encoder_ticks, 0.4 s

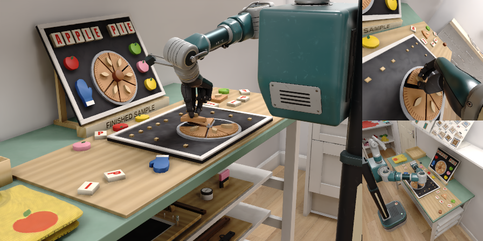R joints 89 38 -101 117 -110 116 -23, 452 -157 69, 0 -3 -100, 20 -98 3, 7, tips 15 37 124, 23 60 125, 6 59 124, -10 43 56, -22 42 51. Torso joints 629. Base. Camera -315 965 480, 56 -77 -30, -81 -58 -2
3062,2477,895,3383,791,3365,1785,7,15,37,124,23,60,125,6,59,124,-10,43,56,-22,42,51,629,0,0,2048

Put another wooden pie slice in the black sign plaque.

3095,2475,835,3415,756,3305,1829,0,16,53,118,21,50,121,5,54,122,-11,43,55,-21,41,52,630,0,0,2048
